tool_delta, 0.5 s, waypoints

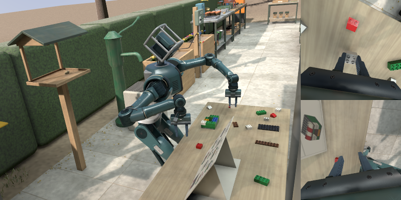R 101 780 1355, 1 100 0, -99 1 15, 46. L 531 857 1853, 0 100 1, 95 1 -30, 31. Base. Camera 917, -4 38 93, 99 10 0

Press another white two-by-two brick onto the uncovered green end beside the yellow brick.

R500500500 L403402480500500405469 B500500500
